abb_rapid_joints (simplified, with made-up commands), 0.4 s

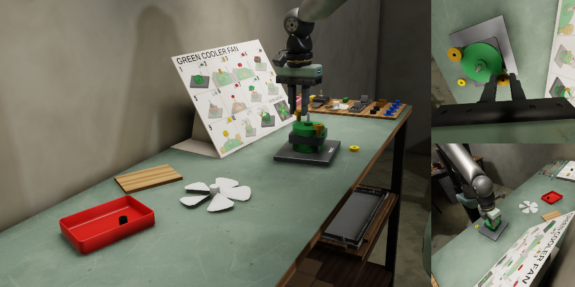R joints 48 27 34 105 -18 53 -90, 499 -178 109, 0 0 -100, 100 -9 0, 23. Torso joints 508. Base. Camera 79 846 404, 53 -78 -33, -84 -54 -7
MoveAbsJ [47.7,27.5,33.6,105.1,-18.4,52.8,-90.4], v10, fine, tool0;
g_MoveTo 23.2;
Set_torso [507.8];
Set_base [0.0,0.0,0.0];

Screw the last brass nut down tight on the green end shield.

MoveAbsJ [47.6,27.8,33.4,105.3,-18.6,52.3,-90.2], v10, fine, tool0;
g_MoveTo 0.2;
Set_base [0.0,-0.2,0.0];
